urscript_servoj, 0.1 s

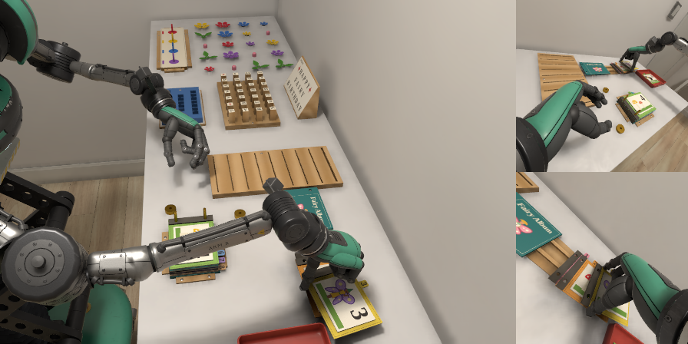R joints 68 34 -49 59 56 -57 2, 707 -271 42, 1 0 -100, 97 22 1, 61, tips 15 -5 125, 15 95 127, 6 45 63, -10 42 56, -22 42 51. L joints 16 50 -27 124 66 -39 47, 438 48 81, -12 -81 -57, -99 14 1, 33, tips 15 -23 124, 24 -71 126, 7 -71 125, -10 -41 66, -22 -39 60. Torso joints 224. Base. Camera 502 -804 719, 10 78 -62, 99 -11 2
servoj([1.1841, 0.5929, -0.8570, 1.0292, 0.9704, -0.9936, 0.0325]) # right
rq_move(94) # right
set_thumb([0.015, -0.005, 0.125]) # right
set_index([0.015, 0.095, 0.127]) # right
set_middle([0.006, 0.045, 0.063]) # right
set_ring([-0.010, 0.042, 0.056]) # right
set_little([-0.022, 0.042, 0.051]) # right
servoj([0.2783, 0.8704, -0.4767, 2.1629, 1.1536, -0.6757, 0.8288]) # left
rq_move(167) # left
set_thumb([0.015, -0.023, 0.124]) # left
set_index([0.024, -0.071, 0.126]) # left
set_middle([0.007, -0.071, 0.125]) # left
set_ring([-0.010, -0.041, 0.066]) # left
set_little([-0.022, -0.039, 0.060]) # left
set_torso([0.224])
set_base([0.000, 0.000, 0.0000])

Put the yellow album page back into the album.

servoj([1.1964, 0.5963, -0.8531, 1.0383, 0.9714, -1.0141, 0.0356]) # right
rq_move(135) # right
set_thumb([0.016, 0.036, 0.126]) # right
set_index([0.017, 0.056, 0.126]) # right
set_middle([0.006, 0.044, 0.063]) # right
set_ring([-0.011, 0.042, 0.056]) # right
set_little([-0.021, 0.041, 0.051]) # right
rq_move(166) # left
set_thumb([0.015, -0.022, 0.125]) # left
set_middle([0.007, -0.072, 0.125]) # left
set_ring([-0.010, -0.040, 0.065]) # left
set_little([-0.021, -0.039, 0.060]) # left
set_base([0.000, 0.000, 0.0001])
